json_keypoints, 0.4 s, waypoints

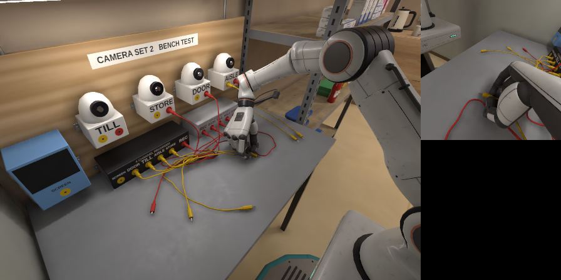R 536 -127 797, -38 -5 -92, -12 99 0, 0, tips 26 54 152, 26 81 155, 9 62 92, -14 59 82, -30 58 74. Base. Camera 240 401 1344, 55 -55 -63, -71 -71 0
{"arm": {"points": [580.9, -121.4, 907.7, 536.9, -137.3, 796.7, 534.4, -117.4, 796.6], "thumb": [25.6, 53.9, 152.4], "index": [26.3, 80.9, 154.6], "middle": [9.2, 61.7, 92.2], "ring": [-13.7, 58.6, 81.7], "little": [-30.4, 58.4, 74.2]}, "base": [0.0, 0.0, 0.000]}

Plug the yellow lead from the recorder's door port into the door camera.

{"arm": {"points": [580.5, -122.0, 910.3, 536.8, -137.4, 799.2, 534.5, -117.5, 799.1], "thumb": [28.7, 78.0, 139.8], "index": [30.9, 57.3, 140.9], "middle": [9.3, 64.1, 88.8], "ring": [-14.8, 60.6, 79.7], "little": [-30.3, 59.0, 72.1]}, "base": [0.0, 0.0, -0.001]}
